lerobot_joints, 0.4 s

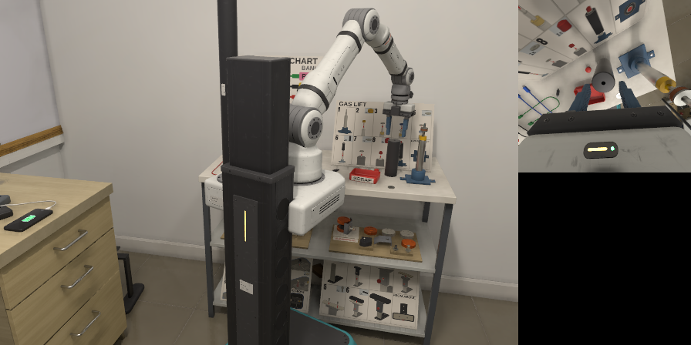R joints 10 41 85 0 54 -9, 663 -100 181, 0 1 -100, -2 -100 -1, 53. Torso joints 488. Base. Camera -992 -608 606, 76 55 -34, 58 -81 0
{"j1.pos": 9.5, "j2.pos": 41.1, "j3.pos": 85.3, "j4.pos": 0.4, "j5.pos": 53.7, "j6.pos": -8.6, "grip.pos": 48, "t1.pos": 487.8, "forward.pos": 0.0, "left.pos": 0.0, "turn_left.pos": 0.0}

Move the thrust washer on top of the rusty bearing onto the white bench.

{"j1.pos": 13.1, "j2.pos": 37.3, "j3.pos": 79.6, "j4.pos": 0.3, "j5.pos": 63.5, "j6.pos": -12.1, "grip.pos": 33, "t1.pos": 487.7, "forward.pos": 0.0, "left.pos": 0.0, "turn_left.pos": 0.0}
